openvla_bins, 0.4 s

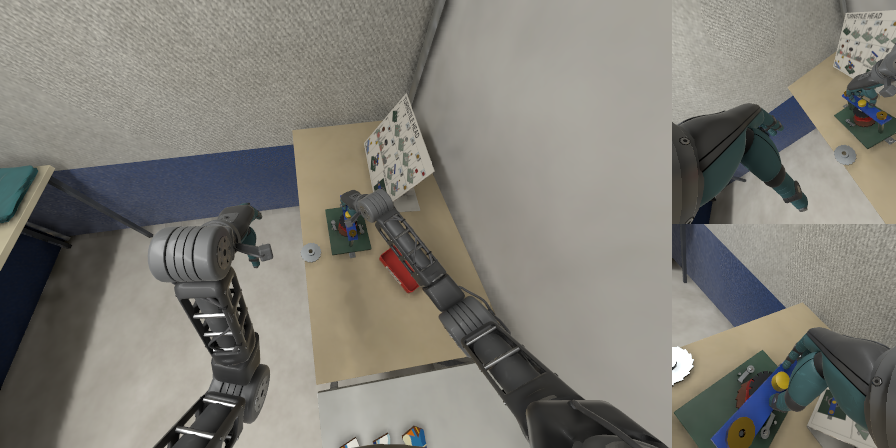R 46 -38 825, 0 45 89, -46 -79 40, 29, tips 15 16 125, 15 77 126, 6 43 74, -10 40 66. L -182 33 510, 0 46 89, 15 88 -45, 96, tips 15 12 123, 21 -106 124, 4 -106 125, -13 -107 122. Base. Head -9 63. Camera 849, 0 -46 -89

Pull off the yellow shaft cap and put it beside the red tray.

128 127 126 128 128 128 77 128 128 127 128 128 127 128 128 128 128 128 128 128 128 128 128 128 128 255 128 128 128 128 128 128 128 128 128 128 128 128 128 128 128 128 128
